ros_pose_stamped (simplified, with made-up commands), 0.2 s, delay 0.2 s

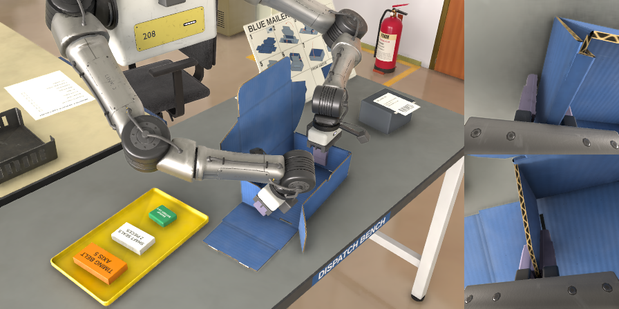R 482 -24 843, -51 -11 -85, -21 98 0, 2. L 442 224 852, 0 0 -100, 25 -97 0, 15. Base. Camera 1162 -639 1648, -65 50 -58, 62 78 -2
right_pose: {position: {x: 0.4818, y: -0.0243, z: 0.8429}, orientation: {x: 0.104, y: -0.957, z: 0.027, w: 0.271}}
right_gripper: {position: 0.0019}
left_pose: {position: {x: 0.4420, y: 0.2241, z: 0.8518}, orientation: {x: 0.992, y: 0.126, z: 0.000, w: 0.001}}
left_gripper: {position: 0.0151}
base: {forward: 0.0000, left: 0.0000, turn_left: 0.000}

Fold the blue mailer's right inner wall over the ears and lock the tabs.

right_pose: {position: {x: 0.4794, y: -0.0277, z: 0.8351}, orientation: {x: 0.103, y: -0.957, z: 0.026, w: 0.272}}
right_gripper: {position: 0.0000}
left_pose: {position: {x: 0.4394, y: 0.2314, z: 0.8408}, orientation: {x: 0.992, y: 0.126, z: 0.000, w: -0.001}}
left_gripper: {position: 0.0144}
base: {forward: -0.0001, left: 0.0000, turn_left: 0.000}
